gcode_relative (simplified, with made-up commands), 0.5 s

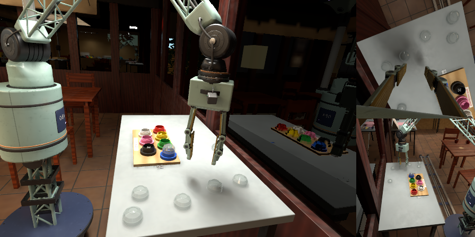R 710 -548 85, -1 2 -100, -88 48 2, 68. Base. Camera 482 -1079 385, 24 92 -31, 97 -23 7

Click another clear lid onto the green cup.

G91 G1 X27.4 Y-47.2 Z-31.7
